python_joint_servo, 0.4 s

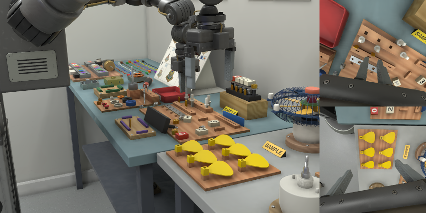R joints 134 47 -130 120 -71 22 -131, 450 -350 1073, 0 0 -100, 95 31 0, 110. L joints 102 11 -117 86 -67 13 5, 565 120 929, 0 0 -100, 34 -94 0, 22. Torso joints 748. Base. Camera 69 -1175 1274, 28 92 -28, 95 -30 -3
right.servo_j([2.341, 0.814, -2.266, 2.094, -1.235, 0.389, -2.290])
right.gripper.move(0.110)
left.servo_j([1.775, 0.195, -2.034, 1.499, -1.165, 0.224, 0.080])
left.gripper.move(0.022)
torso.move(0.748)
base.move(0.000, 0.000, 0.000)

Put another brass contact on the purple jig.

left.servo_j([1.767, 0.194, -2.034, 1.499, -1.162, 0.214, 0.091])
